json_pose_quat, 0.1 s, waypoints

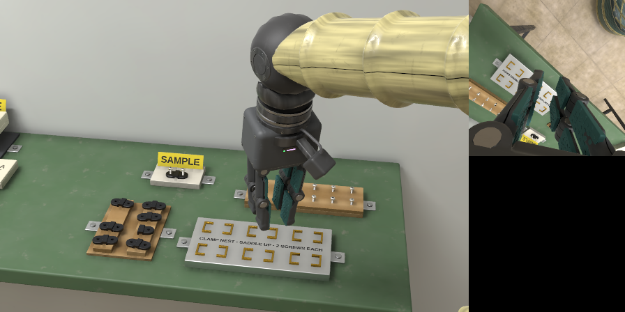R 695 -100 983, 12 11 -99, -68 73 0, 21. Camera -5 -358 1533, 77 34 -54, 41 -91 0
{"arm": {"position": [0.695, -0.100, 0.983], "rotation": [0.074, -0.363, 0.928, 0.029], "gripper": 0.021}}

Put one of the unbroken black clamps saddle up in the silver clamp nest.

{"arm": {"position": [0.705, -0.010, 0.954], "rotation": [0.104, -0.522, 0.844, 0.067]}}
